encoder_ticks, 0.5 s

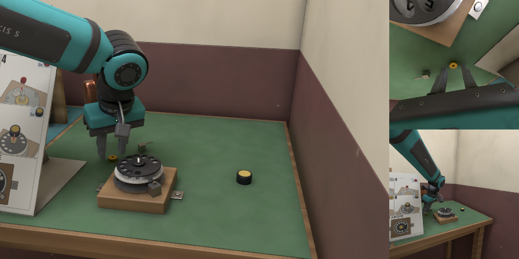R joints 52 -11 127 22 64 -92, 401 -308 828, 30 17 -94, -50 86 0, 33. Camera -291 -452 1189, 91 -4 -41, -4 -100 2
2636,1918,3491,2302,2771,1005,33

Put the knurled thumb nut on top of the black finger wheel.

2636,1923,3499,2304,2759,999,14
